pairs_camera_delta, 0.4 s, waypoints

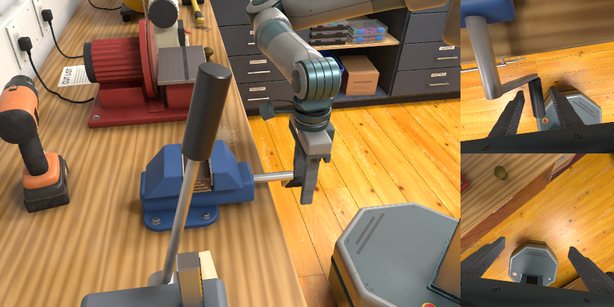R 153 -502 1194, 2 81 59, 61 -48 63, 128. L 155 75 863, 2 80 60, -13 -60 79, 53. Camera 1396, -2 -81 -59

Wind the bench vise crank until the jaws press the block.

R: position x=+0 y=+0 z=+0 rotation rx=+0.0 ry=-0.1 rz=+0.1 | L: position x=+6 y=-53 z=-40 grip=+19
